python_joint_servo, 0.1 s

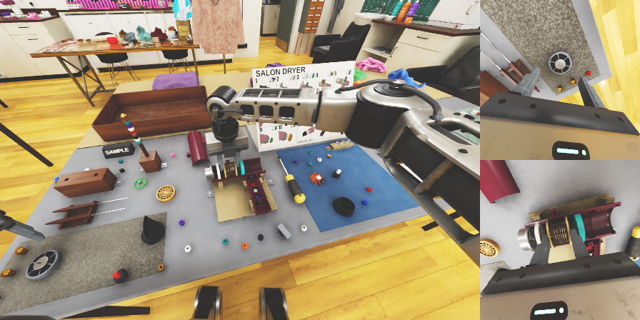R joints 87 2 -97 73 -91 83 56, 459 44 70, 0 -2 -100, 26 -96 2, 39. L joints 51 124 -77 129 -87 61 -113, 189 472 86, 0 1 -100, -86 50 0, 75. Torso joints 385. Base. Head 1 47. Camera 120 2 456, 68 2 -73, 2 -100 0
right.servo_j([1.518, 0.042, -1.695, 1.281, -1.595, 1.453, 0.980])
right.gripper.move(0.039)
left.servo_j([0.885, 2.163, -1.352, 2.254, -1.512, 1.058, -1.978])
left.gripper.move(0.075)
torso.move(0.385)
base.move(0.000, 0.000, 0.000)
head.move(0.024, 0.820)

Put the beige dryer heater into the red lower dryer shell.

right.servo_j([1.518, 0.042, -1.695, 1.280, -1.595, 1.453, 0.979])
right.gripper.move(0.054)
left.servo_j([0.869, 2.139, -1.390, 2.249, -1.552, 1.016, -1.956])
